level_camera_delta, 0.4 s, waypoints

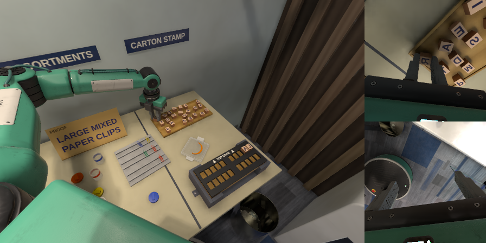R 600 253 -4, 0 100 0, 93 0 -37, 110. L -128 529 548, 0 100 0, 92 0 -38, 21. Base. Head 22 45. Camera 560, 0 71 70, 100 0 0

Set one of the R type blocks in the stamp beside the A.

R500500500500500500500 L500489500500500500479 B500500500 E499500
